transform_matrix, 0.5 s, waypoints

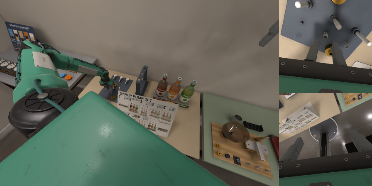R 485 -125 710, 0 0 -100, 0 -100 0, 110. L 421 602 86, 1 -1 -100, 51 -86 1, 30. Base. Head 35 54. Camera 114 44 831, 47 33 -82, 57 -82 0
right matrix: 1.000 -0.001 -0.002 0.485 -0.001 -1.000 -0.001 -0.125 -0.002 0.001 -1.000 0.710; gripper: 0.110
left matrix: 0.863 0.506 0.009 0.421 0.506 -0.863 -0.011 0.602 0.003 0.014 -1.000 0.086; gripper: 0.030
base: 0.000 0.000 0.000
head: 0.612 0.950

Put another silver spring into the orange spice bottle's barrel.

right matrix: 1.000 -0.001 -0.003 0.485 -0.001 -1.000 0.000 -0.125 -0.003 0.000 -1.000 0.710
left matrix: 0.860 0.509 0.008 0.422 0.510 -0.860 -0.012 0.601 0.001 0.014 -1.000 0.038
